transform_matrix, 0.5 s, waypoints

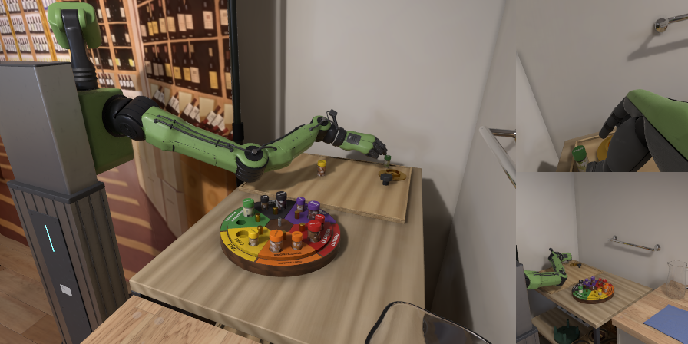R 503 -782 74, 64 -45 -62, -41 -89 22, 22, tips 15 21 125, 15 73 126, 6 44 74, -10 41 66. Base. Camera -609 -873 444, 83 40 -38, 43 -90 -2
matrix: 0.649 -0.410 0.641 0.503 -0.114 -0.885 -0.451 -0.782 0.752 0.219 -0.622 0.074; gripper: 0.022; thumb: 0.015 0.021 0.125; index: 0.015 0.073 0.126; middle: 0.006 0.044 0.074; ring: -0.010 0.041 0.066
base: 0.000 0.000 0.000

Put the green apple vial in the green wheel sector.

matrix: 0.568 -0.529 0.631 0.492 -0.256 -0.842 -0.476 -0.793 0.782 0.109 -0.613 0.075; gripper: 0.023; ring: -0.010 0.041 0.065
base: 0.000 0.000 0.001
